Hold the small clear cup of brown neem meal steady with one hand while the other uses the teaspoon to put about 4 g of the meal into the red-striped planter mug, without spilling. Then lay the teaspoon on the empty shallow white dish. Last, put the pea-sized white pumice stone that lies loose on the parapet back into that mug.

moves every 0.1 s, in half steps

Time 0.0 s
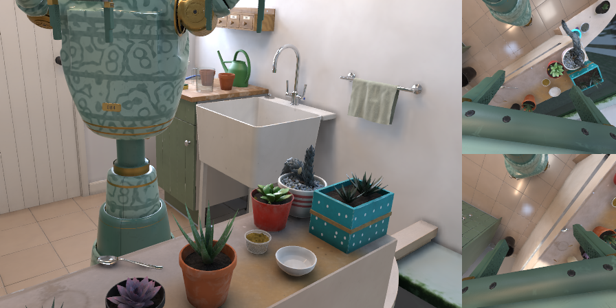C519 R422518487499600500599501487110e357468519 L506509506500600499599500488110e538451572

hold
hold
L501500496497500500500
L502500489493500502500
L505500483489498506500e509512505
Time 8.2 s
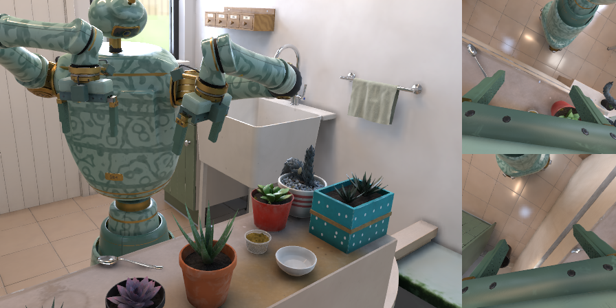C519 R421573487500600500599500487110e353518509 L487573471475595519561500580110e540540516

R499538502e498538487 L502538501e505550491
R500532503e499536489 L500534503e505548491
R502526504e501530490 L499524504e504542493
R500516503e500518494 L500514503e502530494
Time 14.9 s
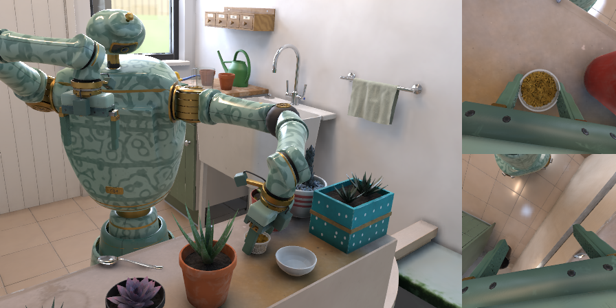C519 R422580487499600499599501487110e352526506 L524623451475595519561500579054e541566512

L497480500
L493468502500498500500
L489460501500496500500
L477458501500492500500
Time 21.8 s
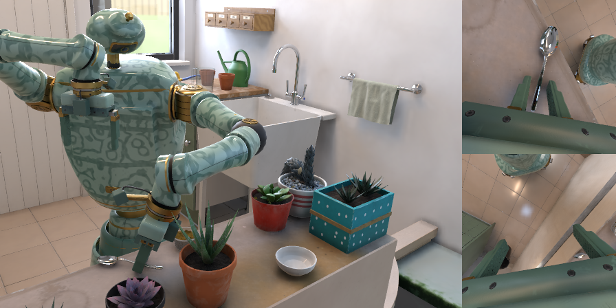C519 R421580487499600499599501487110e352526506 L464623428465594502506500600027e517572490

L500508500501500498497
hold
hold
L500504503
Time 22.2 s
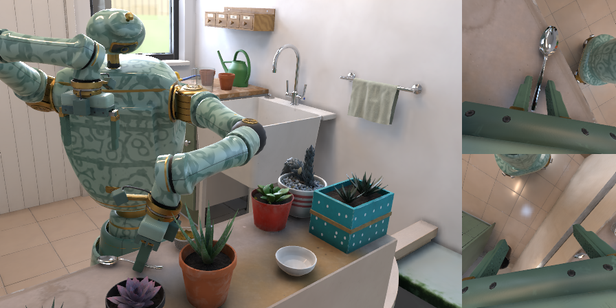C519 R421580487499600499599501487110e352526506 L464623428465594502506500600024e517572490

L500502503500500500476
hold
hold
L499500502
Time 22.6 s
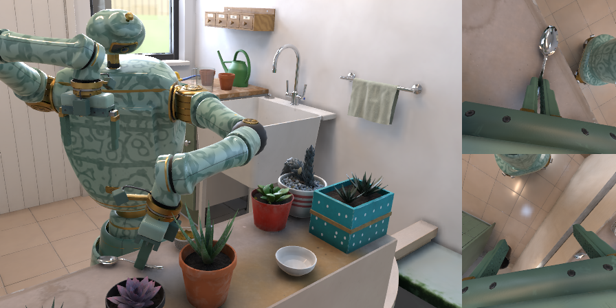C519 R421580487499600499599501487110e352526506 L464623428465594502506500600006e518572490

hold
hold
R507500498504506495464 L500492503
R514504496505512491500 L500482503
R519506493506518487500 L505470507500498497500
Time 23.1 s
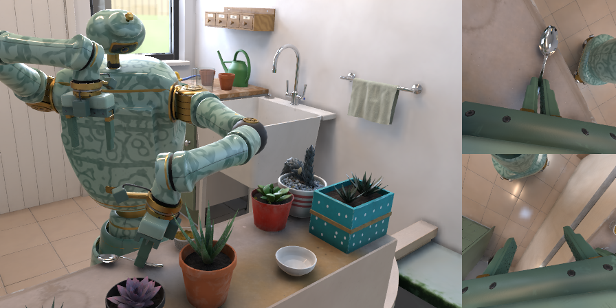C519 R423581486502600501598498483074e352528505 L464621429465594502506500600006e518571490

R524506491508522485500 L508462515500496494500
R528508490509524484500 L515456529501494490500
R530508487509526481500 L521454540500492484500
R532508485510528480500 L529458552502488480500
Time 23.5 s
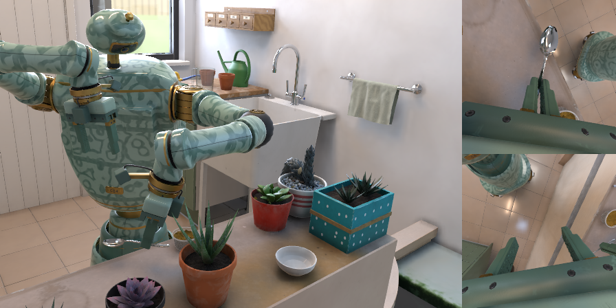C519 R429583484516599506593488465074e352534502 L467612434473596500501500600006e522565493

R532508485511530478500 L535462560503486476500
R533508487510528480500 L542470564503484473500
R532508485510528480500 L548474564504482469500
R532508485512528481500 L555474556505482470500
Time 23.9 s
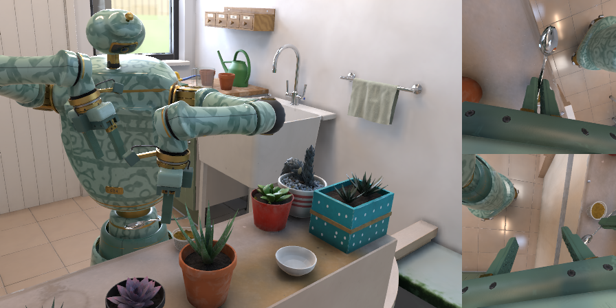C519 R436585480532594509580478444074e351542499 L476606448492600499489500599006e529559499

R532508485510528480500 L558474549505482470500
R532508485510528480500 L565472538507482468500
R530506484510528480500 L569470531509482468500
R530506484510528480500 L571472522510482471500
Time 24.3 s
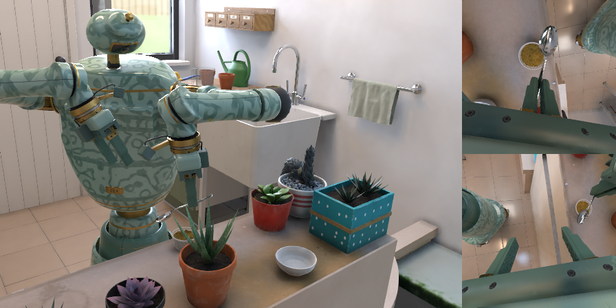C519 R443586476548587507562472426074e350550497 L490600456514599504476499597006e533552504

R530506484510528480500 L569474515508482473500
R531506482510528480500 L561476509507484477500
R530506484509528481500 L551482505507488480500
R530506484509528481500 L540488503506492484500
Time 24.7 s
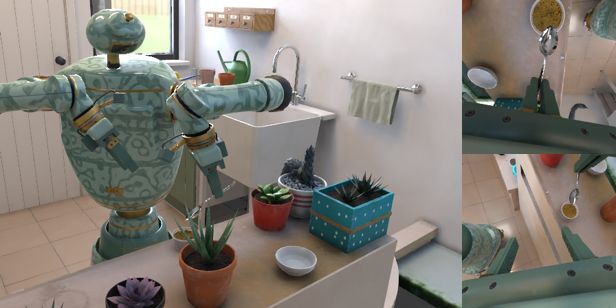C519 R449588473560580503543470415074e349557496 L502596458528595511465499594006e533546506

R529506483510528480500 L530490502502494489500
R530506481510528480500 L517494502501496493500
R530506481510528480500
R530506481510528480500
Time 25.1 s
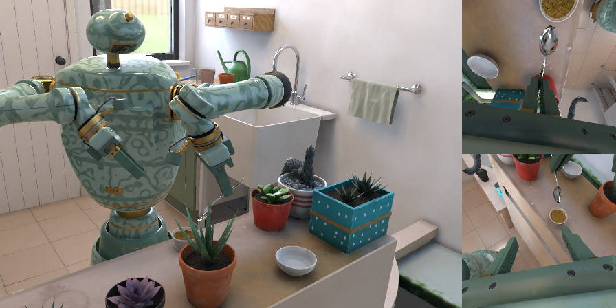C519 R457589468573568493516473405074e350564495 L507595458534593514462500592006e533544507

R529506483510528480500
R529506483510528480500
R527506481512528481500
R526512480510528482500
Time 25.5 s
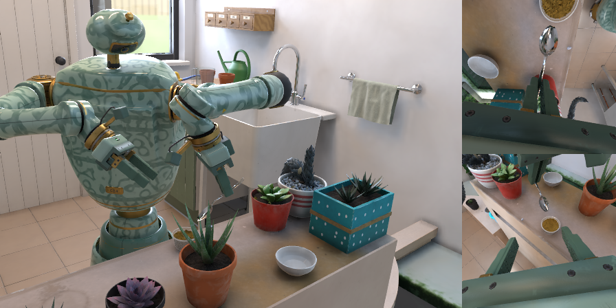C519 R463591463580558482492481402074e351571495 L507595458534593514462500592006e533544507

R524520481509528481500
R525530484510528480500
R523540486509528481500
R522550487509526484500
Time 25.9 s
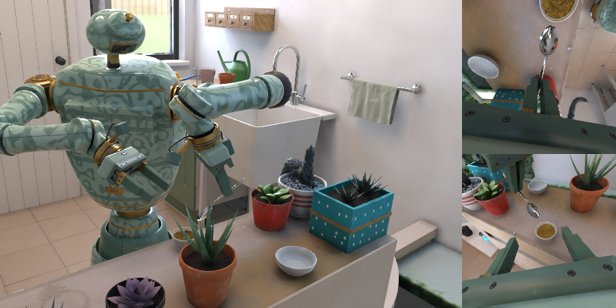C519 R468597459582548468469491405074e355581496 L507595458534593514462500592006e533544507

R518554489508522485500
R512550492506518487500
R508540494505516488500
R505520497
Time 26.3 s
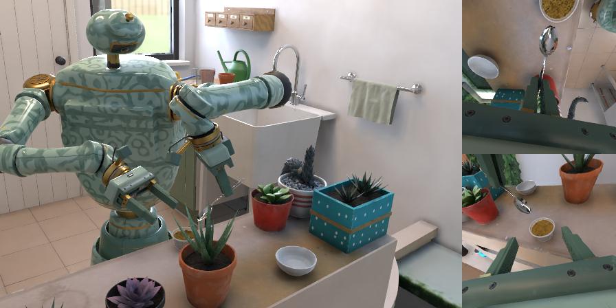C519 R472608456582541459455500411074e358594500 L507595458534593514462500592006e533544507

hold
R499500502
R499500502
R500502500
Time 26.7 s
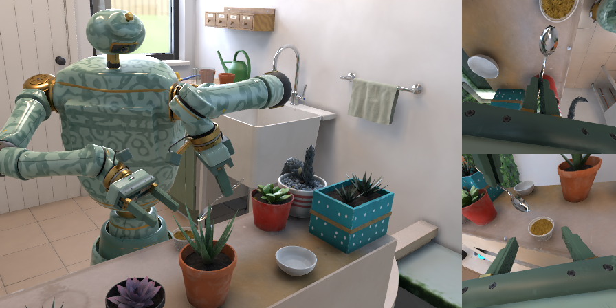C519 R472609456581541458454500411074e358596500 L507595458534593514462500592006e533544507

R507510495
R515520492
R523528489
R530532484
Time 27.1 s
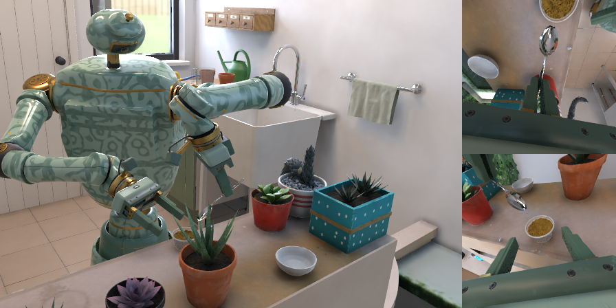C519 R476614454581541459454500411074e362597501 L507595458534593514462500592006e533544507

R533532481
R534528482
R530522487500502500500
R526516488
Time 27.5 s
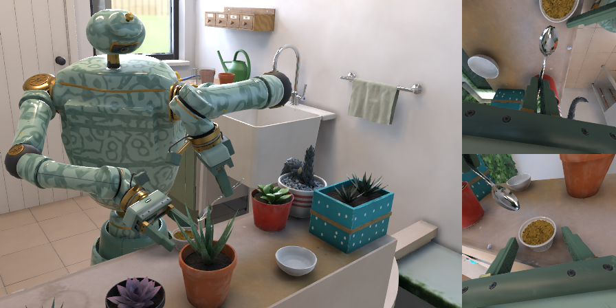C519 R483620450581541458454500411074e372598502 L507595458534593514462500592006e533544507

R518510492
R511506494
R505502497
hold
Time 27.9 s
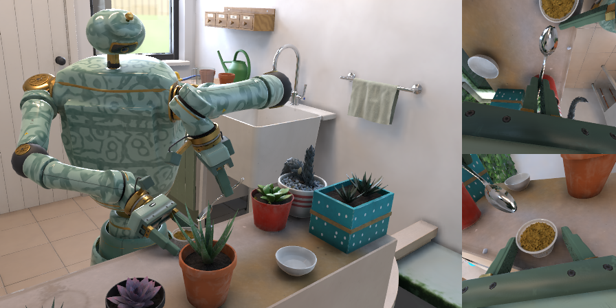C519 R485621448581541458454500411074e376598503 L507595458534593514462500592006e533544507

R502498501500500500497
R499498502500500500496
R499498502500500500497
hold
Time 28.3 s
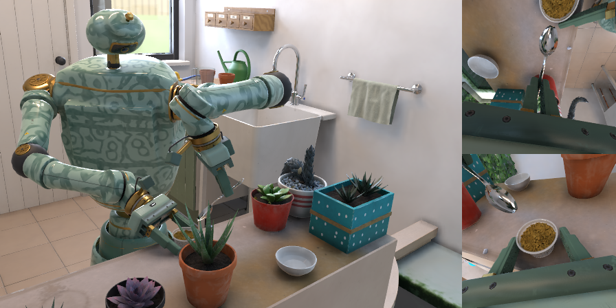C519 R485621449581541458454500411068e376598503 L507595458534593514462500592006e533544507

R500500500500500500497
hold
R499498502500500500497
hold
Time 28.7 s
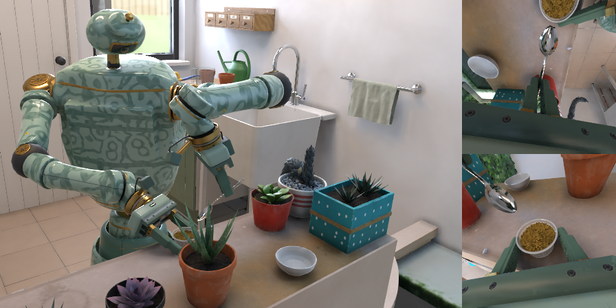C519 R485621449581541458454500411062e376598503 L507595458534593514462500592006e533544507

R502498501500500500497
hold
R499500502500500500497
hold
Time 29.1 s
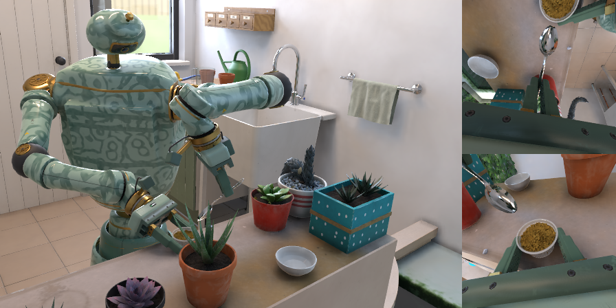C519 R485621449581541458454501411056e376598503 L507595458534593514462500592006e533544507

R499498502500500500497
hold
R500498500500500500497
hold
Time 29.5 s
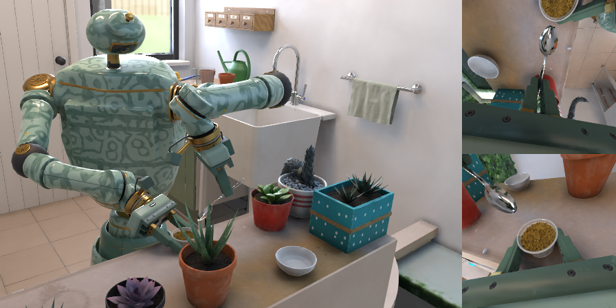C519 R485621448581541458454501411052e376597503 L507595458534593514462500592006e533544507

hold
hold
hold
hold
R500498503
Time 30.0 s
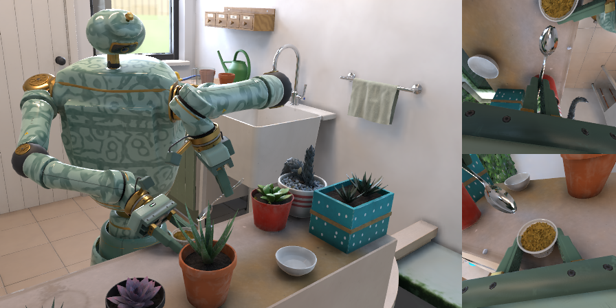C519 R485621448581541458454501411052e376597503 L507595458534593514462500592006e533544507

hold
hold
hold
L491504498502500494500
L481512494505500488500
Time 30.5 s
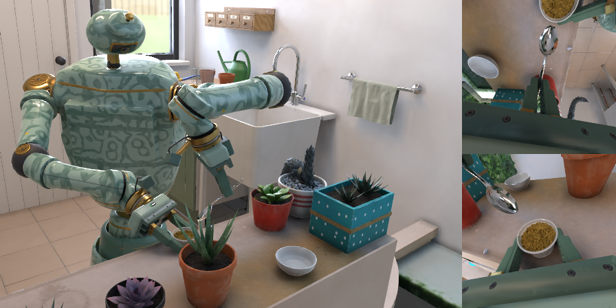C519 R485621449581541458454501411052e376597503 L507595458535593515462500592006e531544506

L474518493506500487500
L474522493505500486500
R500498503 L477522493504500490500
L481522494502500494500e476498482
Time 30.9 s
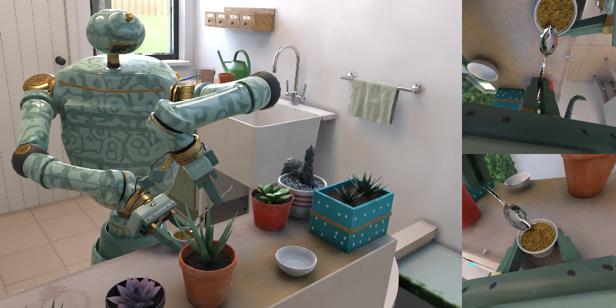C519 R485621449581541458454501411052e376598503 L501600456545587519462500592006e524544499

L486522495500502500500
L489522498498500506500
L493524499495500512500
L497524500494500516500
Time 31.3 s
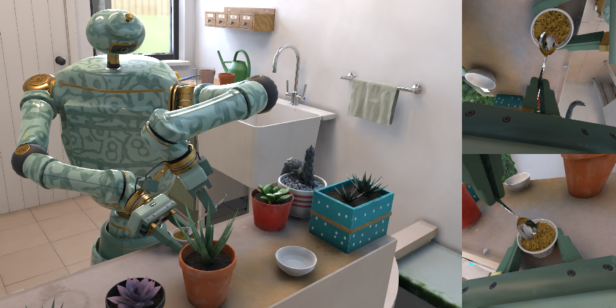C519 R485621449581541458454501411052e376598503 L498605455542589518462499592006e524546498

L499522502491500519500
L500520503490500523500
L502516501489500525500
L503516503489500525500
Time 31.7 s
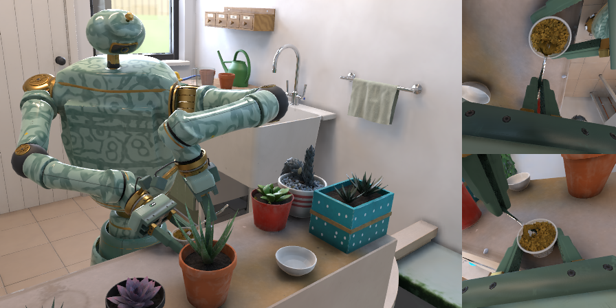C519 R485621449581541458454501411052e376598503 L498609455529595512462500592006e532553503

L502516504490500526500
L505512504490500526500
L505510504489500525500
L506510502489500525500
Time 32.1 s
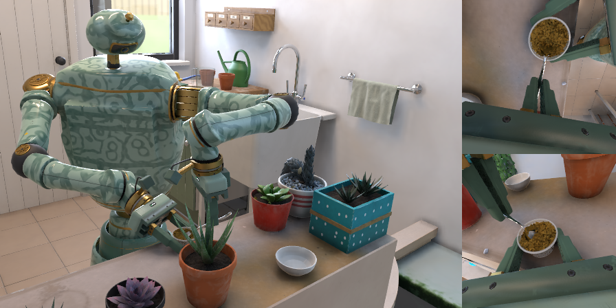C519 R485621449581541458454501411052e376598503 L499613456508600503462500592006e540559510

L505510504490500526500
L505508504490500526500
L505506504487500526500
L505506504487500526500
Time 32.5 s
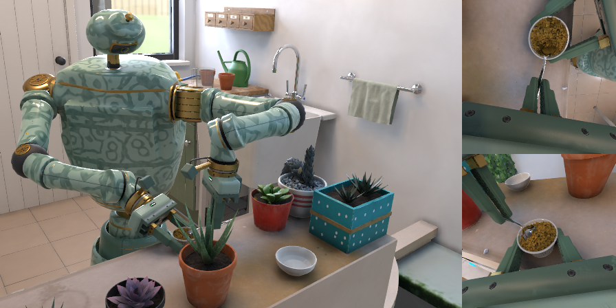C519 R485621449581541458454501411052e376598503 L500615456490599497462500593006e546563519

L505504504490500526500
L505502504490500526500
L505500504490500523500
L505496504491500522500
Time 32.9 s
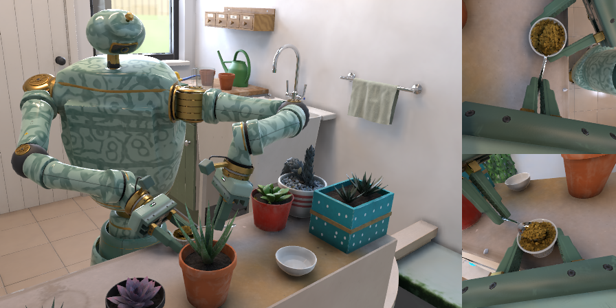C519 R485621449581541458454501411052e376598503 L502616457471595488462500592006e550566528

L503490503493500517500
L502488501495500512500
L502492501498500506500
hold
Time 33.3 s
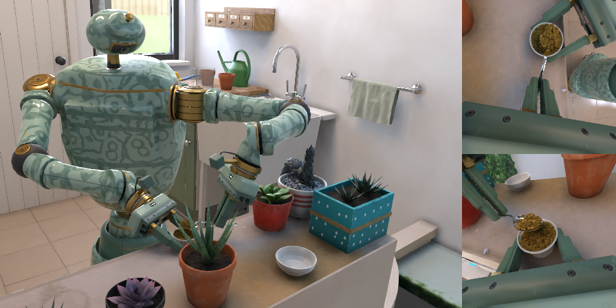C519 R485621449581541458454501411052e376598503 L502614457461591484462500592006e552566532

hold
L499498502
hold
hold
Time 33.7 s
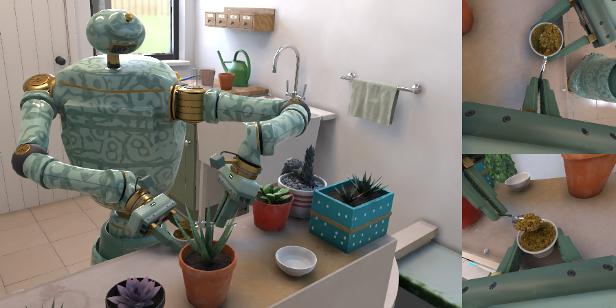C519 R485621449581541458454501411052e376598503 L502614457461591484462500592006e552566532

hold
L502488504500498500500
L506476508500496500500
L508466512500494500500
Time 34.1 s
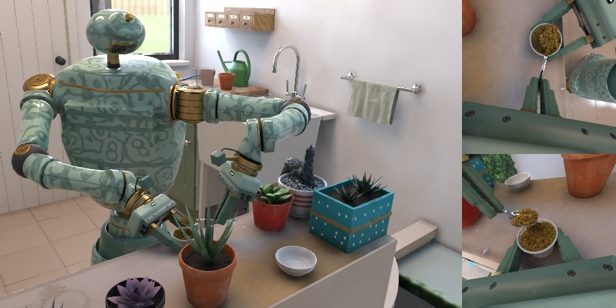C519 R485621449581541458454501411052e376598503 L503611458461591483460500592006e552566533

L507460514500492500500
L509452514500490500500
L512446516500488500500
L511444518500488500500
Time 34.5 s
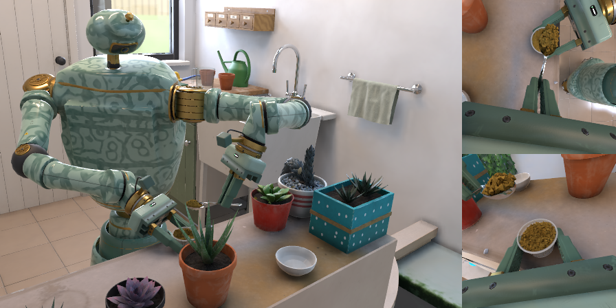C519 R485621449581541458454501411052e376598503 L505601461462590480454500589006e553565537

L511446518501490498500
L513452519501488498500
L516458522500484500500
L519466530500480500500
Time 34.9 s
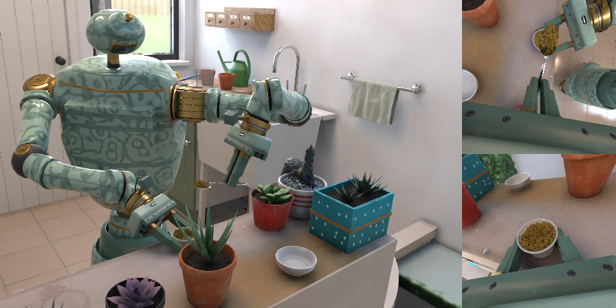C519 R485621449581541458454501411052e376598503 L508591465465591477445500583006e554565540

L522476535500476500500
L525486538500474500500
L527492542500472500500
L527496542500470500500
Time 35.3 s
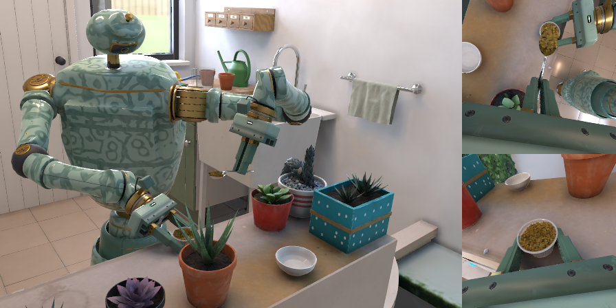C519 R485621449581541458454501411052e376598503 L514587473470590470429500571006e556566551

L527498542500468500500
L527498542500468500500
L527498542502468501500
L525500541503468500500e497516543
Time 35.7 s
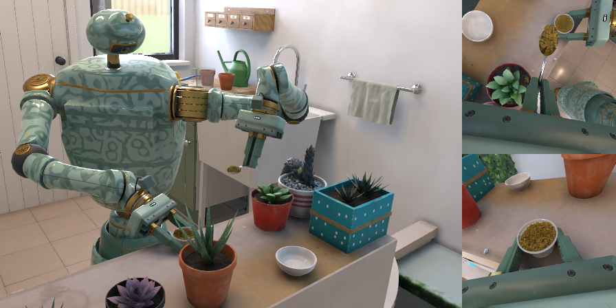C519 R485621449581541458454501411052e376598503 L520587482478590464414499551006e556569563

L525500541501468498500
L524498540500470500500
L524498537500470500500
L525498535500468500500
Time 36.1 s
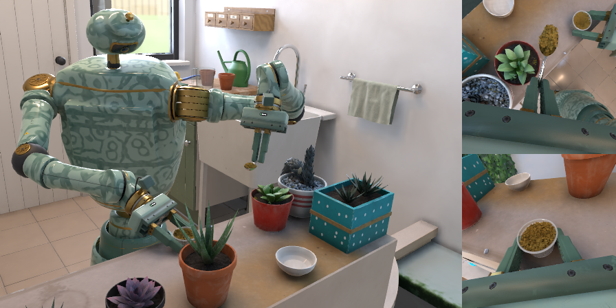C519 R485621449581541458454501411052e376598503 L526587491487591460404499529006e554572572

L524500537500468500500
L523498534501468498500
L523498531501468498500e492506527
L523500531500468500500e490514526
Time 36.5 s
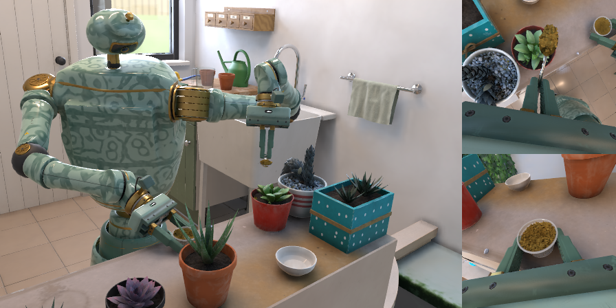C519 R485621449581541458454501411052e376598503 L531587498498591458400500504006e552573580

L523502531500468500500e489508528
L522504530500470500500e489506528
L522508527500470500500
L521512524502472501500
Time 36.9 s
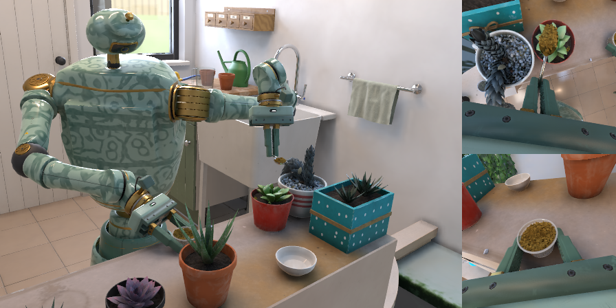C519 R485621449581541458454501411052e376597503 L536588504506591458401499483006e550575587

L518516522503476503500
L515516519502480507500
L512512516504484514500
L509506511504488522500
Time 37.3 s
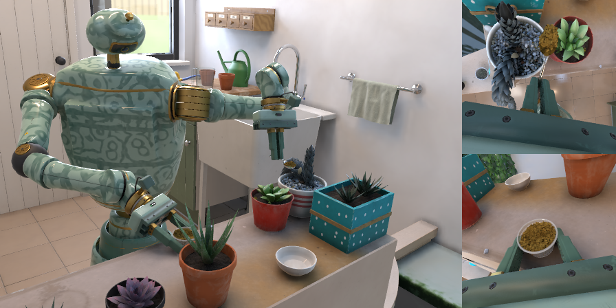C519 R485621449581541458454501411052e376597503 L540592509508592462407494465006e548576591

L508502507505492528500
L505498504506496532500
L505494504506498535500e505504488
L504492501506496535500
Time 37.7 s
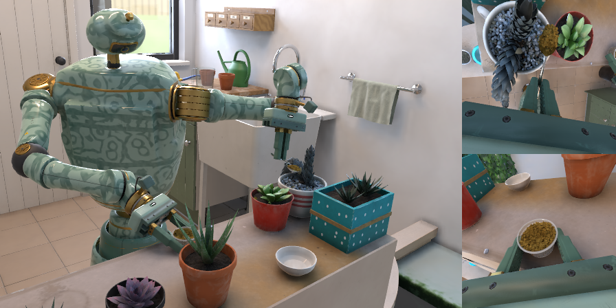C519 R485621449581541458454501411052e376598503 L541592510487593466412473460006e548577590

L503492500505496537500
L502492501504496535500
L503490500504494535500e505512486
L503490500504492535500e503516487
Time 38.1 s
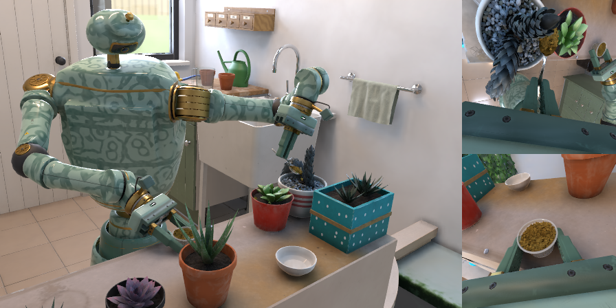C519 R485621449581541458454501411052e376598503 L542590510462587469424452456006e549578587

L503492497502490534500
L500490497501490535500
L501490498501490535500
L503490497501488535500
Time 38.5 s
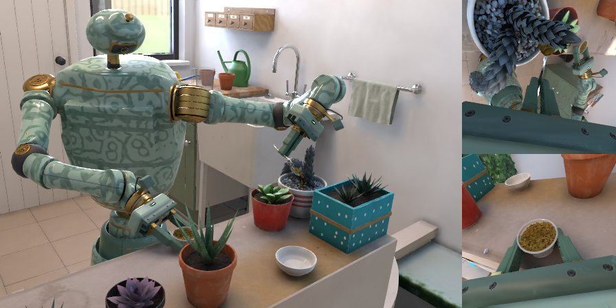C519 R485621449581541458454501411052e376598503 L543588509445576467441436451006e549581585

L503490497502486534500
L503490497502486534500e497528492
L502490494502486534500e496530489
L502490494501484533500
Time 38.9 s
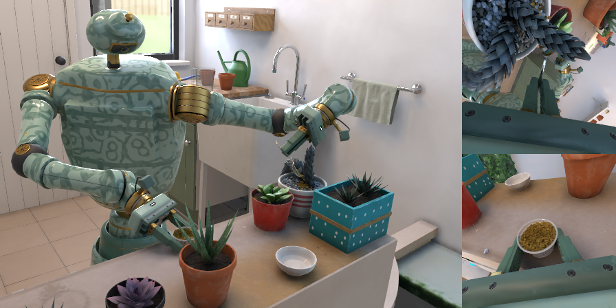C519 R485621449581541458454501411052e376598503 L544586508428558461469423444006e549586583

L504490495502482531500
L504490495503482532500
L502490494502482531500
L502492494500482530500
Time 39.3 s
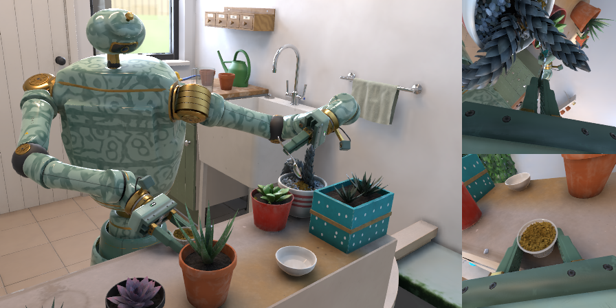C519 R485621449581541458454501411052e376597503 L544584506422542453493420440006e547593583

L504492495502484528500
L503492497501486523500e488532495
L501494498501488517500
L501496498502492510500
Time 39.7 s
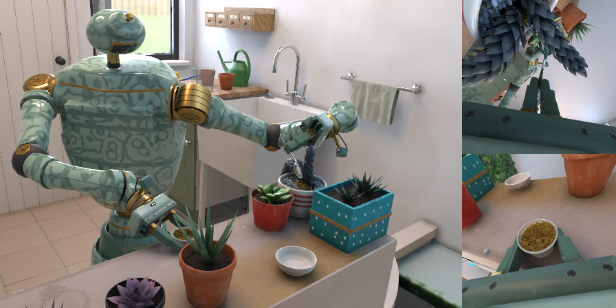C519 R485621449581541458454501411052e376598503 L545583505422527444517422440006e544599583

L502498501500496506500
hold
hold
hold
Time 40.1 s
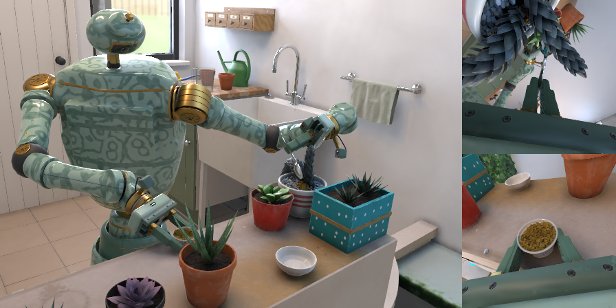C519 R485621449581541458454501411052e376598503 L545583505422525442520423440006e543600583

L496500502499506492500
L495500503497512482500
L495502506496516475500
L495504506497518470500
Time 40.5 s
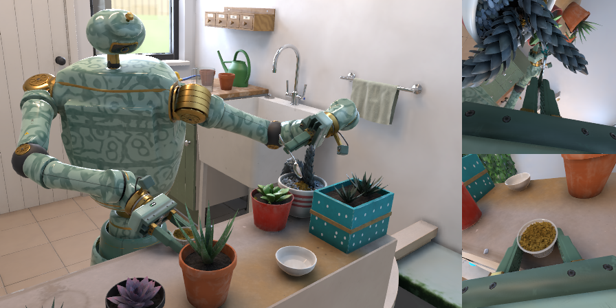C519 R485621449581541458454501411052e376598503 L545583506421533448506420440006e545596584

L495504506497518468500e513470498
L493504508495518466500
L493504508495518466500
L495504506497516468500
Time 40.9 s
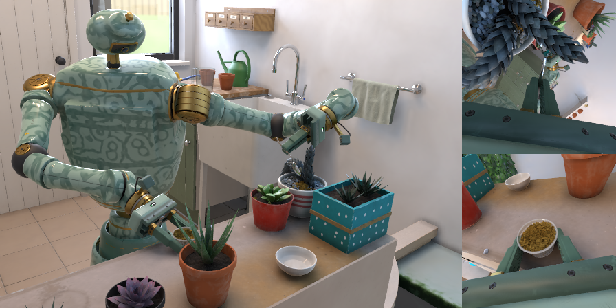C519 R485621449581541458454501411052e376598503 L544584507425549456481420444006e548589584

L495504506497514468500
L496504505498514466500
L496504505496514465500
L495504503496512465500e503486500
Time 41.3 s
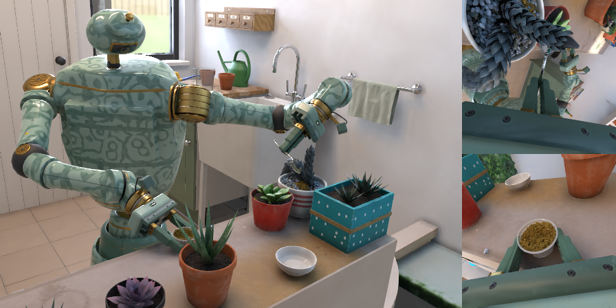C519 R485621449581541458454501411052e376598503 L543585508437568462451428450006e549583585

L493502502498514466500
L490496499501516469500
L486486495504520471500
L480478490507524477500
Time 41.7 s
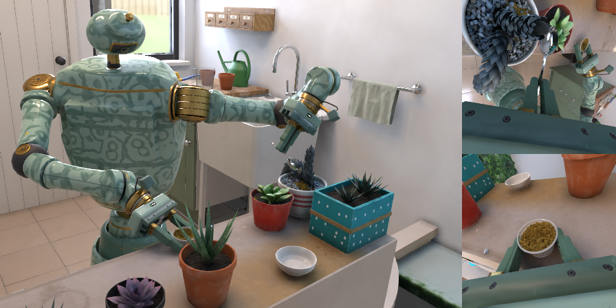C519 R485621449581541458454501411052e376598503 L540584508452582470429443458006e551577583

L476474484510528480500
L478474483510530480500
L477480480509530481500
L479488481510530482500
